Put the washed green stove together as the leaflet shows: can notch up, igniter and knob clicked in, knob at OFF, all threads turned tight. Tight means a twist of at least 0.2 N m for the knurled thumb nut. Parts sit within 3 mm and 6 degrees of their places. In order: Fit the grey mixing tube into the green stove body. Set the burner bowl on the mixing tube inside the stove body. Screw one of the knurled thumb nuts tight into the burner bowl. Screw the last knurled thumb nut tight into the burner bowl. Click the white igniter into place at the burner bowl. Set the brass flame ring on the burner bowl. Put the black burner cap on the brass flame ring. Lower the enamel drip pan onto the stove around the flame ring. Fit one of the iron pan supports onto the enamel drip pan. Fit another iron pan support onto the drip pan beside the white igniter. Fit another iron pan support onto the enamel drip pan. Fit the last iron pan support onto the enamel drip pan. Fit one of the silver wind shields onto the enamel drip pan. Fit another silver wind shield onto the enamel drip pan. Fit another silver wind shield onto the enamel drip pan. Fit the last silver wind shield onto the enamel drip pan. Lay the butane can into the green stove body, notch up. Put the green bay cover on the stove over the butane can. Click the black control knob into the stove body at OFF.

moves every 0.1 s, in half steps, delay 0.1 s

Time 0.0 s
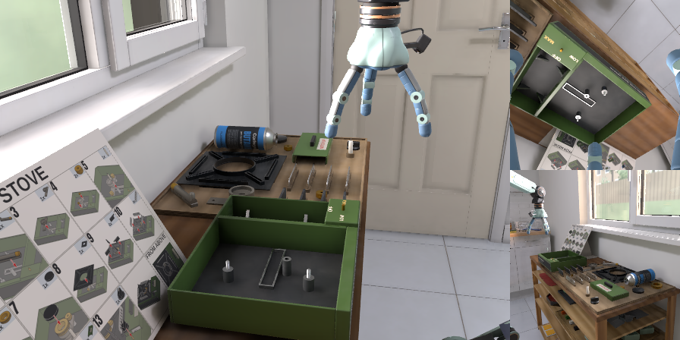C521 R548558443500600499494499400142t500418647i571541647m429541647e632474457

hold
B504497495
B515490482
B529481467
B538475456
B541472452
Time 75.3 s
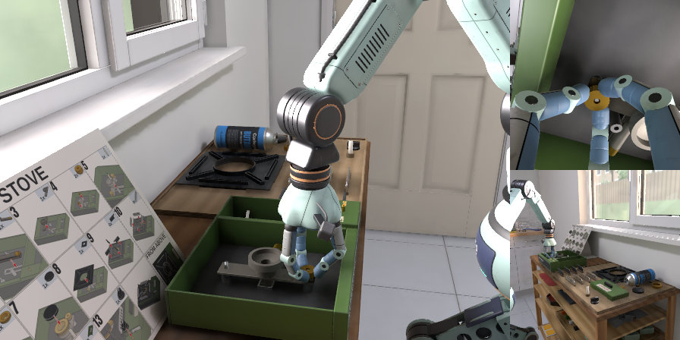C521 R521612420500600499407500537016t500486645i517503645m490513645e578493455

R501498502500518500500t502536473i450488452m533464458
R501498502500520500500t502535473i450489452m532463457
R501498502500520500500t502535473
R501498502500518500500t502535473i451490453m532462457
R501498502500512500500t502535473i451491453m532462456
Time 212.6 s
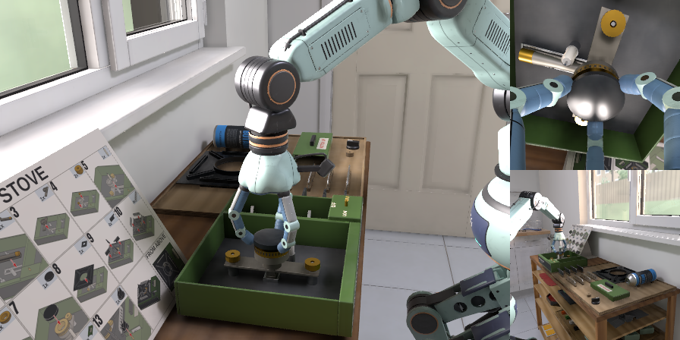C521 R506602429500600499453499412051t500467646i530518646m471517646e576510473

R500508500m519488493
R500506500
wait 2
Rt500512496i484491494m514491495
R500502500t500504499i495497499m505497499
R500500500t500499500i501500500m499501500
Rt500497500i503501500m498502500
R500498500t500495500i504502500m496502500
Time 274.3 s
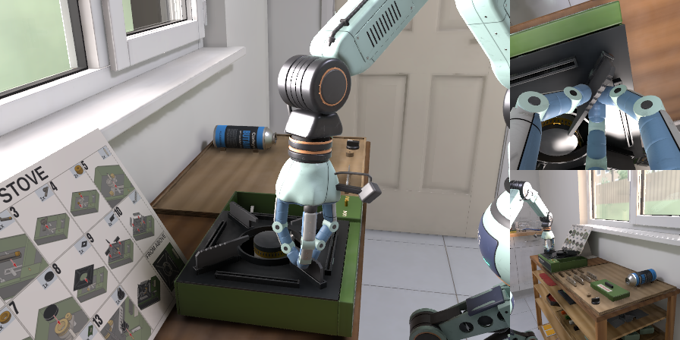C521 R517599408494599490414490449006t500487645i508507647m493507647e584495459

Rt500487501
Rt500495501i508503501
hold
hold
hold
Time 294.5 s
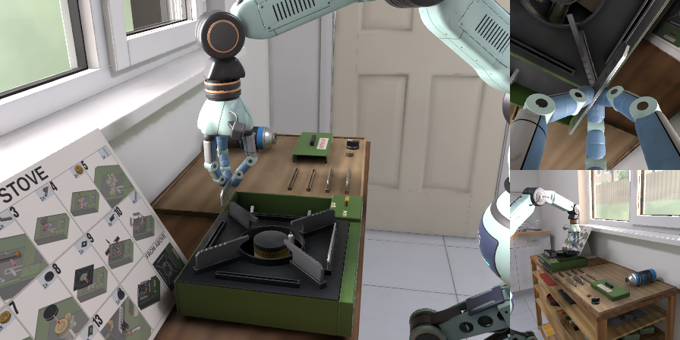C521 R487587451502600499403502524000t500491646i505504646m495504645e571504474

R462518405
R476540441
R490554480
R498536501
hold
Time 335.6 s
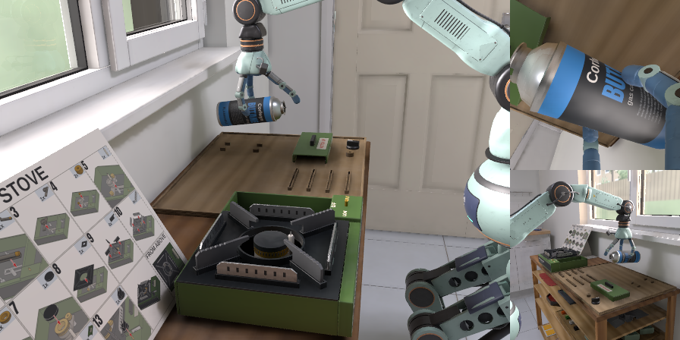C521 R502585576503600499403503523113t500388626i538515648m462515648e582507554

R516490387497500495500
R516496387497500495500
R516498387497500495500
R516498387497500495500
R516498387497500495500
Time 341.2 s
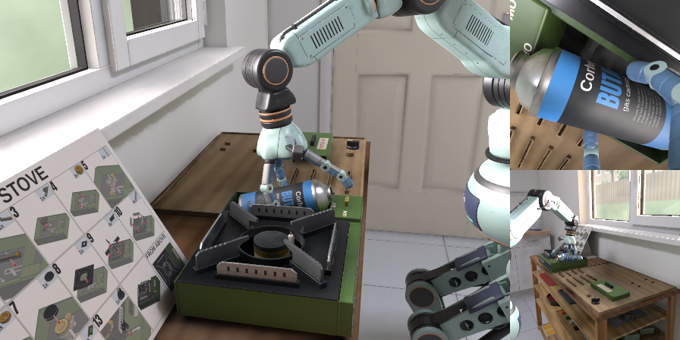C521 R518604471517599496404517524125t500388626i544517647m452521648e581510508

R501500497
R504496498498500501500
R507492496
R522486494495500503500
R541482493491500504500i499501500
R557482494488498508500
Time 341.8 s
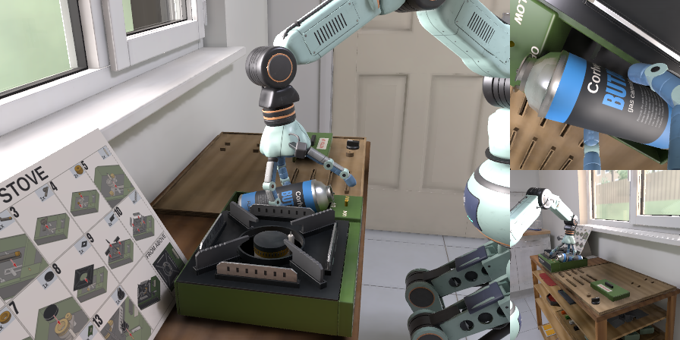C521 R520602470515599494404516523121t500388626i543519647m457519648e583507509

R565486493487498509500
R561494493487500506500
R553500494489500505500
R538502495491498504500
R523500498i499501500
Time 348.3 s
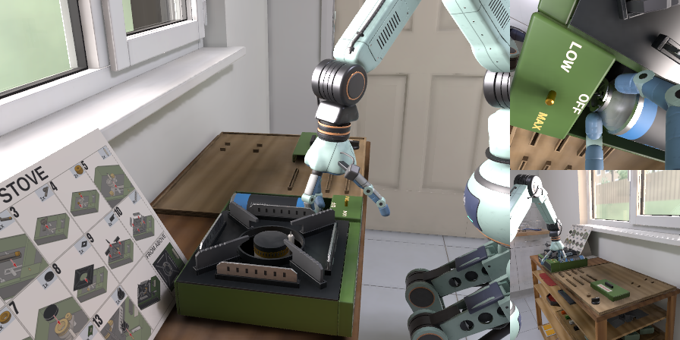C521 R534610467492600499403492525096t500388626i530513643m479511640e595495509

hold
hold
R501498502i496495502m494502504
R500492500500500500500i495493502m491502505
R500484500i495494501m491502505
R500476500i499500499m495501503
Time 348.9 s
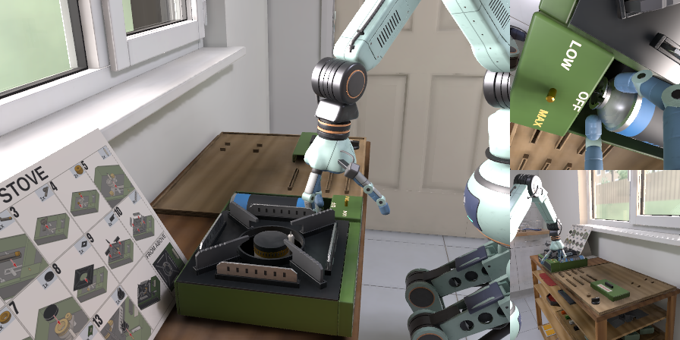C521 R534609467492600499403492525099t500388626i528511645m473513644e595494509

R498476501i501503500m502500500
R496486502i501505501m507499499
Rm508499499
Ri499503501m506499500
R500500500i499502501
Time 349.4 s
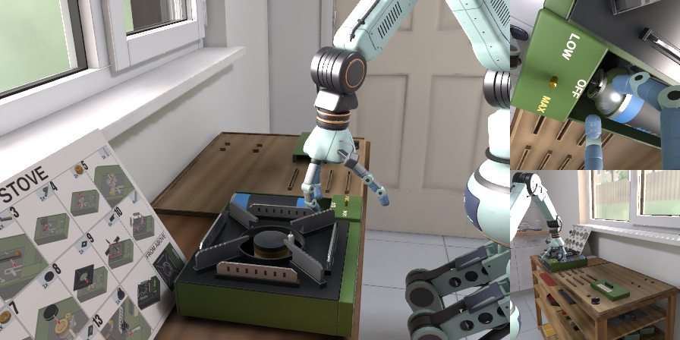C521 R533604467492600499403492525098t500388626i527513646m473514646e597493510

R497490499
R491478500499500498500
R478474504500500496500
R461474508502500495500
R448480512501498493500
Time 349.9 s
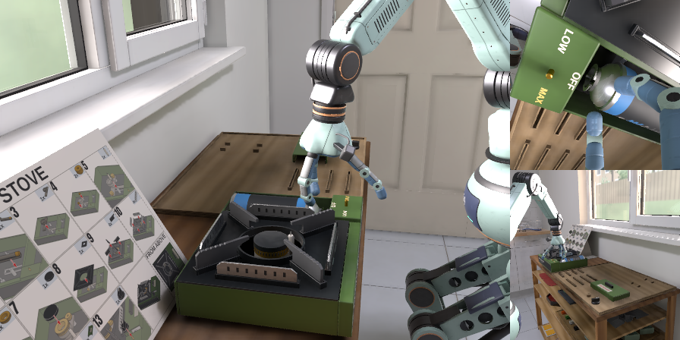C521 R531601467493600499403494525096t500388626i526515647m477513646e597493511

R442488513500498491500
R450496511
R461498508500500496500
R480498505
R492500502
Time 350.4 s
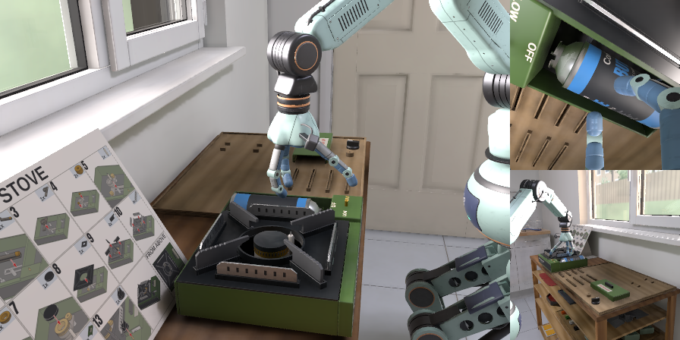C521 R518598470500600499403500524096t500388626i526515647m477513646e588501510

hold
hold
Ri498499500m499501500
hold
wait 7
R524506495503500512500
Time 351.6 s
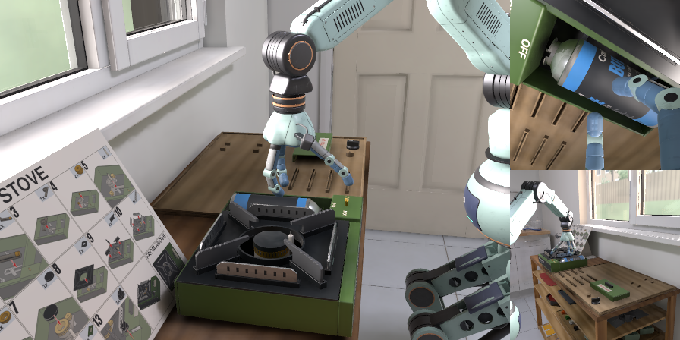C521 R517598470500600499403500524096t500388626i524514646m476514646e588501510

R548512488506500526500
R558512487509500531500
R558514487508502530500
R556516486508502530500
R551516486507500528500
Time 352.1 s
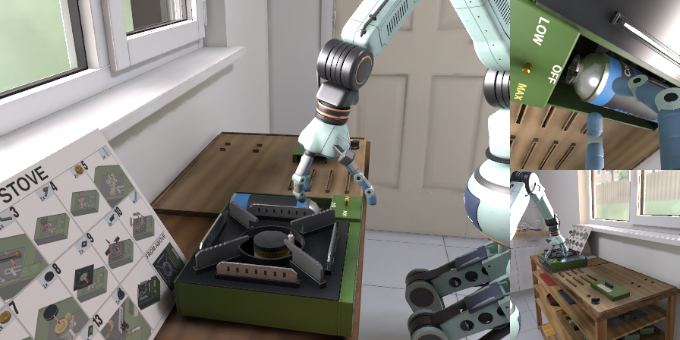C521 R529601467476597505406476524096t500388626i524514646m476514646e599491510

R533524490504500518500
R512534497501500506500
R500534500
R498526501
R499518503
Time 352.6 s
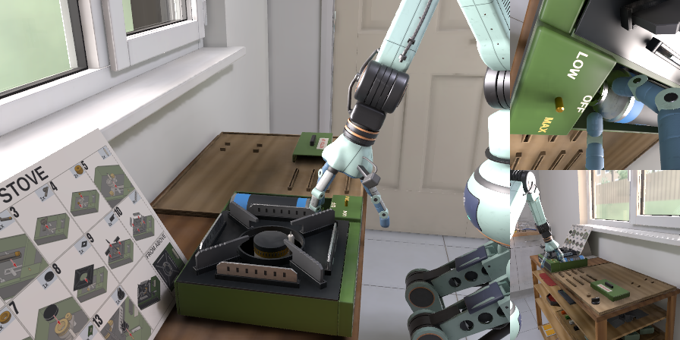C521 R535608466466594507409465523096t500388626i524514646m476514646e602490507

R498512501
R500510500
R500508500i499501500m500501501
R498506501i499502500m501502501
R498506501i499503500
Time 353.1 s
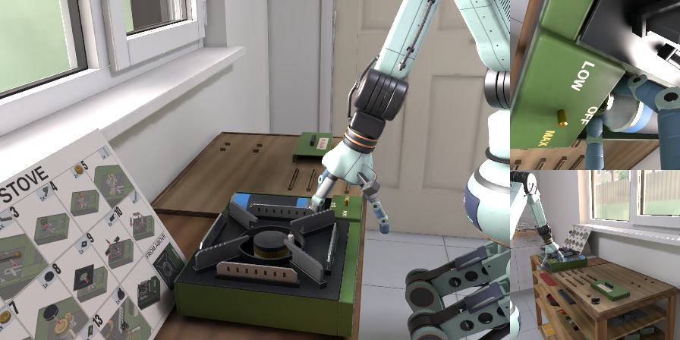C521 R535611466466594507409465523096t500388626i525514646m475514647e600491506

R498508501m502502500
R500508500i499502501m502500500
Ri500500501m502499499
Ri500498500m502497498
Ri501495500m502495498
Ri502493499m502494497
Ri493490499m509492499
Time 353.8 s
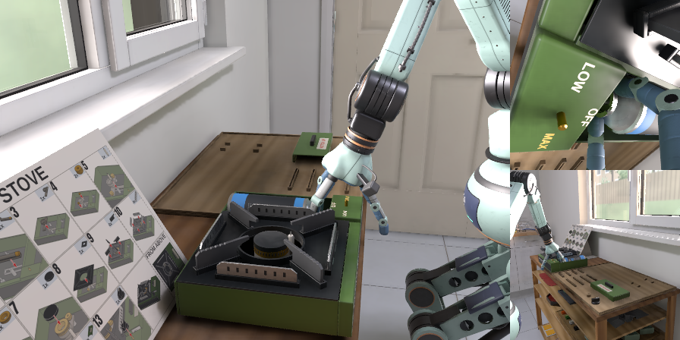C521 R535611466465594507409465523096t500388626i524516647m476515646e600492506

Ri493493502m508494502
Rm508496502
Ri493495500
Ri492495499m509498498
Ri492494499
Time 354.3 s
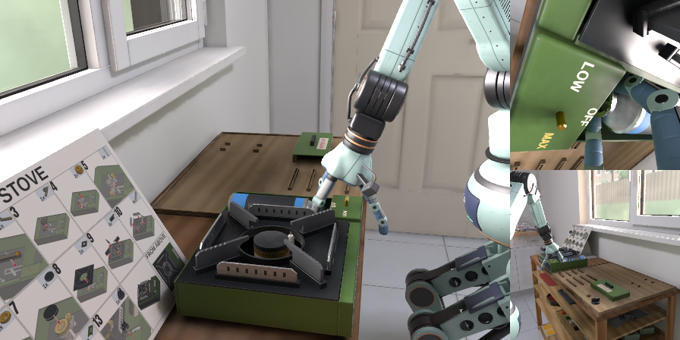C521 R534611466466594507409465523094t500388626i524513651m476511650e600492506

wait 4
R500502500
R500500500
R497498499
R497496499
hold
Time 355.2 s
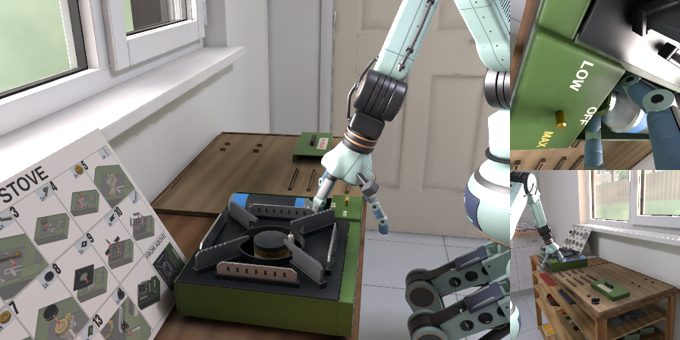C521 R534611466466594507409465523093t500388626i524510652m476510649e600492506

hold
hold
Ri483494495m515495497
Ri481493493m517494495
Ri481494494
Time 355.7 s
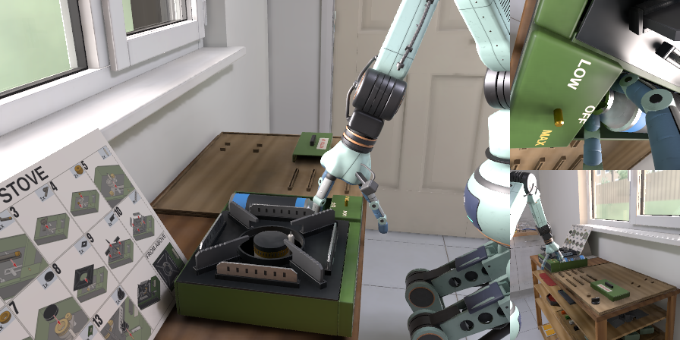C521 R534611466466594507409465523092t500388626i523509652m477508650e600492506

Ri482495494m518497494
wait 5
R500498500
R498496501
R498496501
R498494501
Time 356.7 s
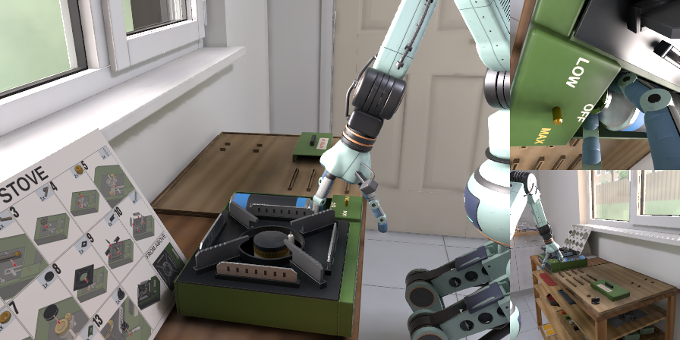C521 R534610466466594507409465523091t500388626i523507651m477507650e600491506

hold
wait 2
Ri482496494m519495494
Ri480495492m520495493
Ri479495492
hold
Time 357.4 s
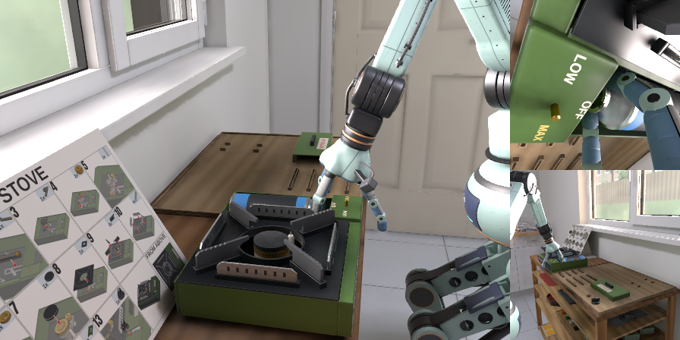C521 R534610466466594507409465523090t500388626i524506651m478506650e600491506

Ri479497492
hold
hold
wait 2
R498496501
R497494499
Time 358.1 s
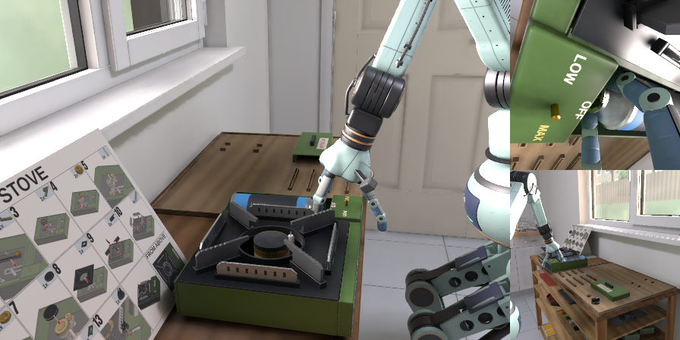C521 R534610466466594507409465523090t500388626i523505651m477505650e600491506

R496490500
R496488502
R496492502
hold
hold
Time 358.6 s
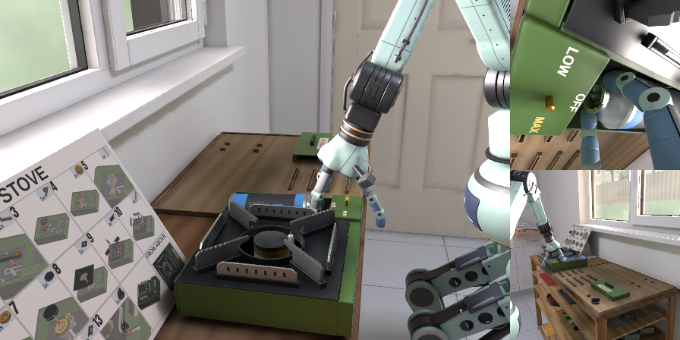C521 R533608466466594507409465523090t500388626i523505650m477505650e601491507

hold
R500494500499500498500
R500490500499500494500
R498486501497500490500
R498482501497500488500
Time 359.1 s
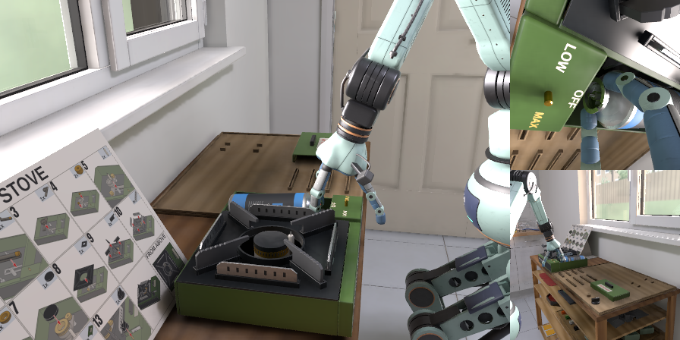C521 R532606466470595506408469523090t500388626i523505650m477505650e601491508

R499478503497500486500
R498476501497500486500
R498476501497500486500
R498476501495500485500
R498478501496500487500
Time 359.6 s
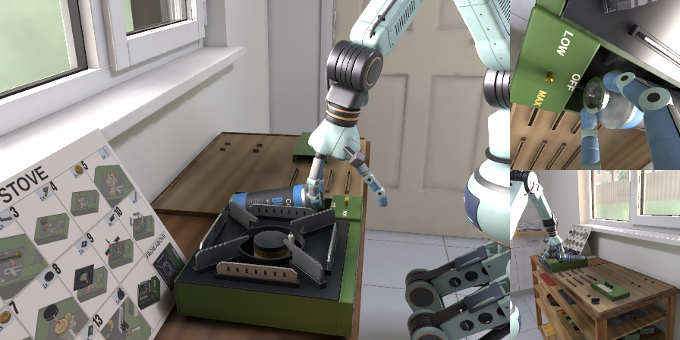C521 R532600466482598504405481524090t500388626i523505650m477505650e600490510

R500482500497500490500
R502488499499500494500
R504492498500500496500
R508494498499500498500
R512498497
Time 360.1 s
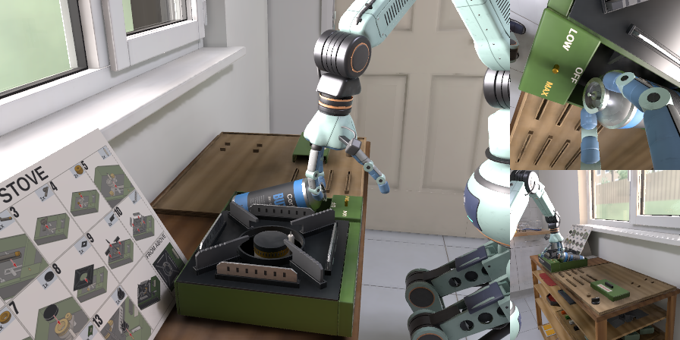C521 R533597466489599502403489524090t500388626i523505650m477505650e600491511

R514500497
R514500497
R510500497
R505502497
R504504498
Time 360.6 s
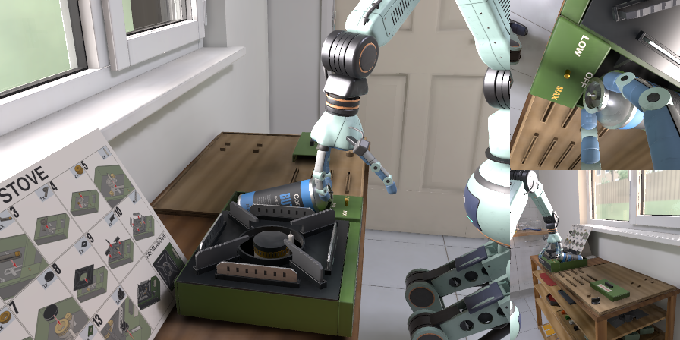C521 R536597466489599502403489524090t500388626i523505650m477505650e601489511

hold
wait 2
Ri514508501m487508501
Ri513508501m488507500
Ri513508500
R500502500i510508498m490508498
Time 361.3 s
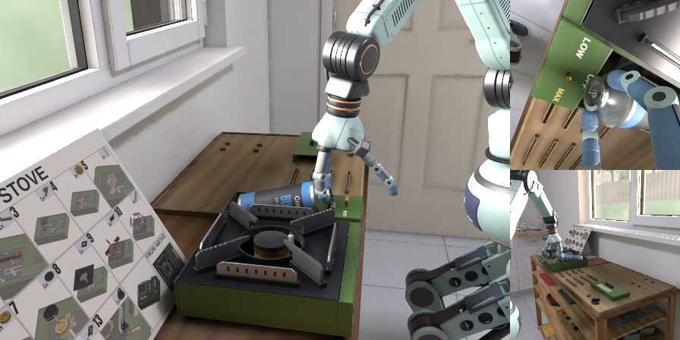C521 R536598465489599502403489524103t500388626i532511651m469510650e601489511

Ri506509497m492510498
Ri504508497m495509498
Ri502506498m498506498
hold
Ri500502499
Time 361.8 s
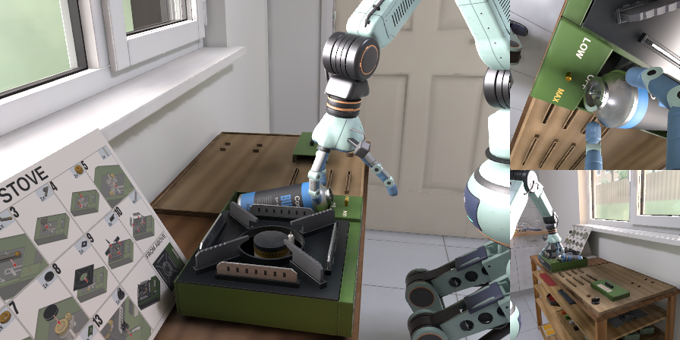C521 R536598465489599502403489524117t500388626i539521648m461521648e601489511

hold
Rm500501500
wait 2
R500502500501500493500
R502502499500500487500
R502502499499500485500
R504504498499500485500
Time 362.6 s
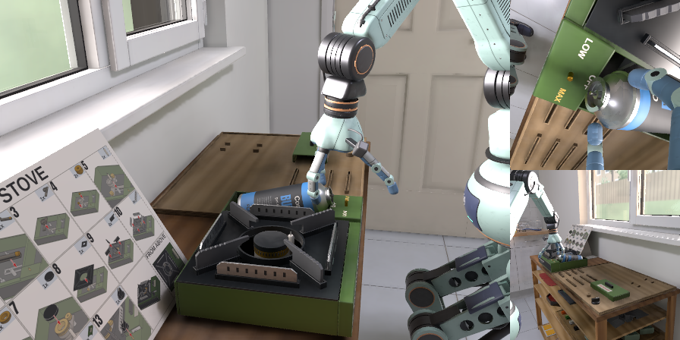C521 R536598465494600502403494524118t500388626i539522647m461522647e600491510

R504504498499500485500
R502504499499498485500
R502504499499498485500
R501502497499500485500
hold
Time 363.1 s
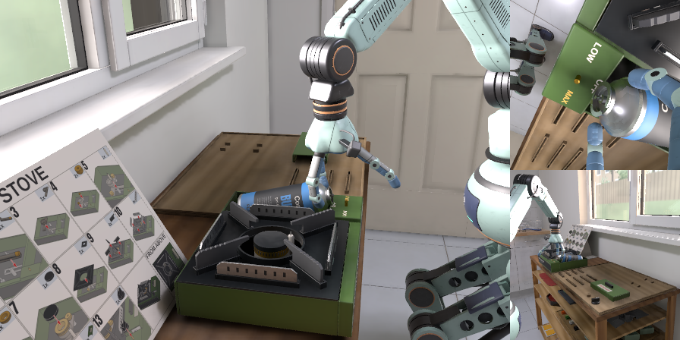C521 R538599465508600501403508523118t500388626i539522647m461522647e595495509

hold
R503500501499500498500
hold
hold
R498502501
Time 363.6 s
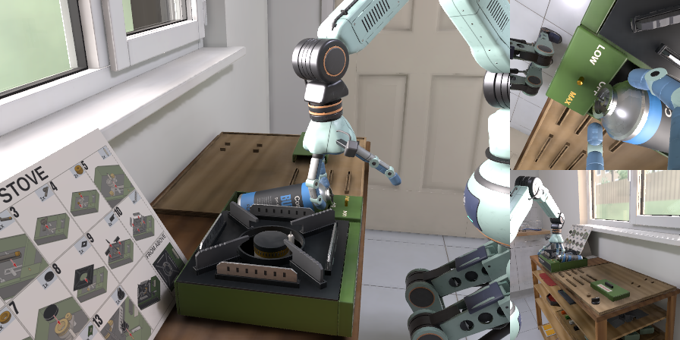C521 R538599465513599501403513523118t500388626i539522647m461522647e594496508

R496502502503500501500
hold
R500500500500500500500
hold
hold
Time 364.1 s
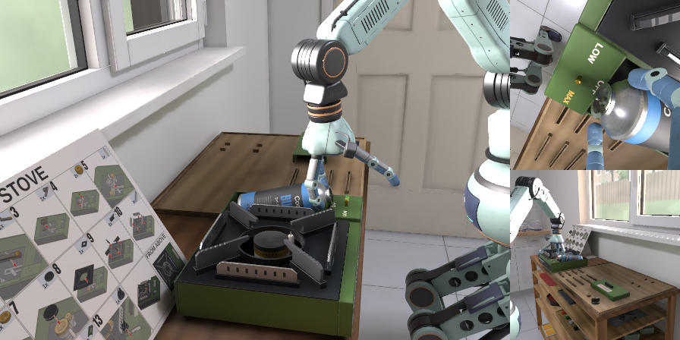C521 R538600465513599502403512523118t500388626i539522647m461522647e593497508

Ri493496501m506496501
Ri496498502m505497502
Ri489494498m511494498
Ri489494498m511494498
Ri489494497m511494497
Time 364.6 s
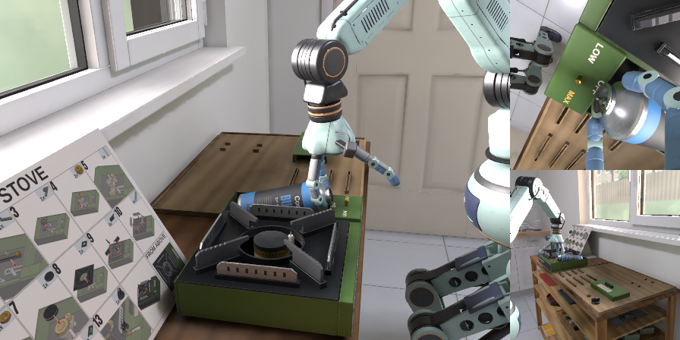C521 R538599465513599501403512523106t500388626i531518647m469518647e593496508

Ri490494497m510494497
Ri490494496m510494496
Ri490495496m510495496
Ri489496496m511496496
hold
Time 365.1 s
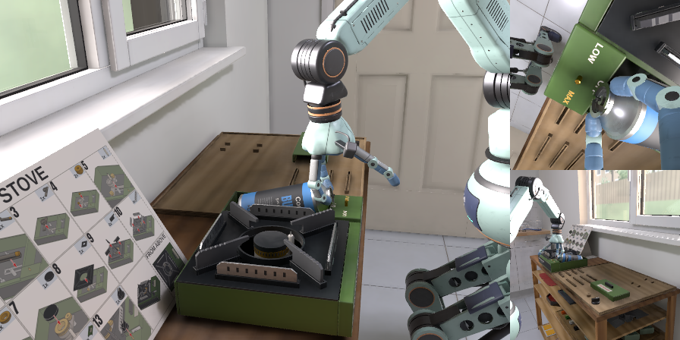C521 R538600465513599502403512523093t500388626i524511645m477511645e593497508

Ri489498496
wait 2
R498498501498500501500
R496498502496502502500
R495496503495502503500
R493494504495500503500
R491494504495500503500
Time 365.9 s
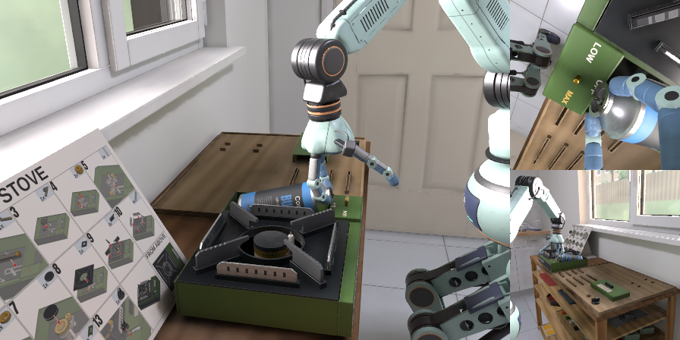C521 R537599465512599499404512524093t500388626i524511644m477511644e594496509

R490494503495502503500
R490496503
R490500503498500501500
R492506502499500503500
R495512503500500504500
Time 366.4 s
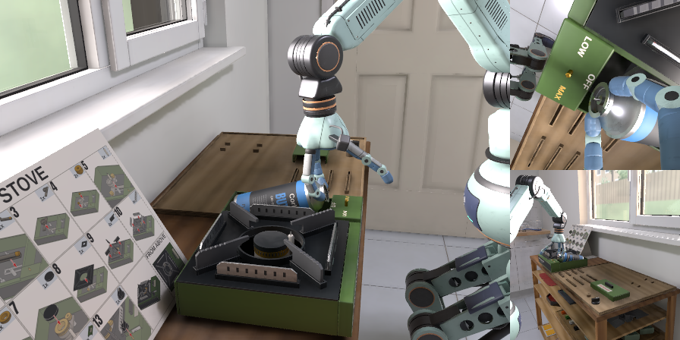C521 R534598466510599495403511524093t500388626i524511644m477510644e593496510

R498516501501500506500
R500516500502500508500
R502516499502500508500
R502518499502500508500
R504518498503500510500
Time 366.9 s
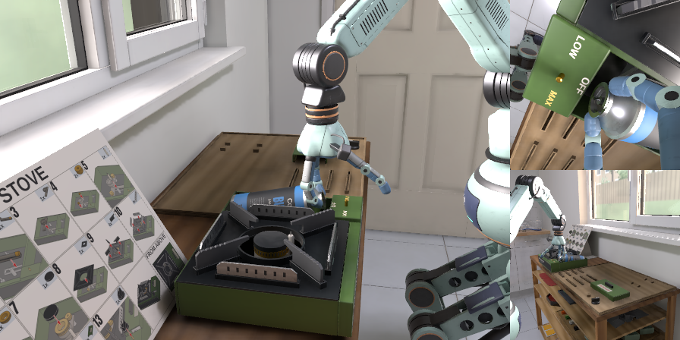C521 R534603466504600496403505524092t500388626i524511644m477510644e594495510

R504518498503500510500
R502518499502500508500
R500516500502500508500
R501510502
hold
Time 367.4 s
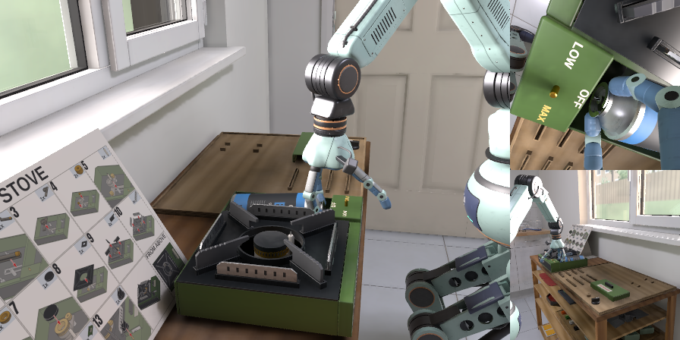C521 R534608466496600498403497524092t500388626i524511644m477510644e595495509

hold
hold
R500502500501500502500
R498504501
R498504501502500504500
R498504501
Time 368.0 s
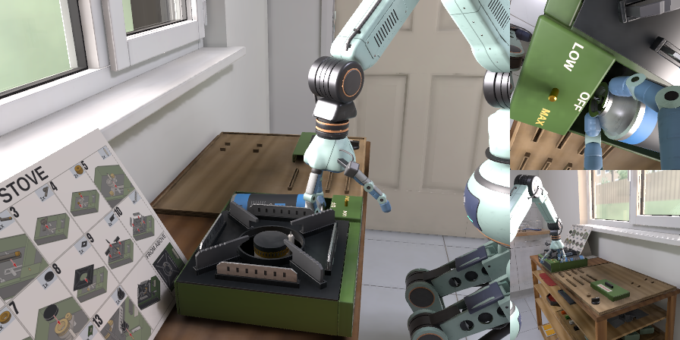C521 R534609466495600499403495524092t500388626i524510644m477510644e595495509

R500504500499500503500
R500504500499500503500
R500500500501500502500
R500500500
hold
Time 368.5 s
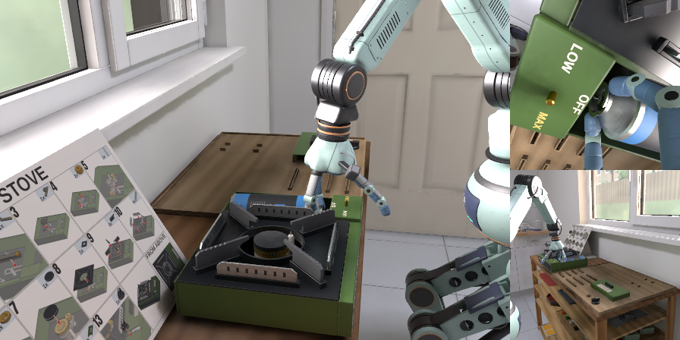C521 R534610466492600499403493524092t500388626i524510644m477510644e595495509

hold
Ri506503500m494503500
Ri505503499
Ri505503499m495503499
Ri505503499m494503499
R500502500i501501500m493503500
